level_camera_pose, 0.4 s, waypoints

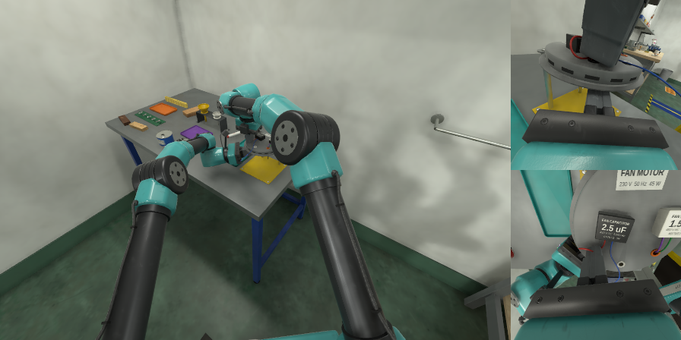R -23 482 738, 4 99 10, 89 1 -45, 0. L -17 542 732, 99 -16 6, 6 -1 -100, 0. Camera 1508, 0 67 74, 100 0 0
R494621434504599510589501455000 L496635433599484506506499400000

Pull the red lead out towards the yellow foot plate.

R494621434504599510589501455012 L496636433
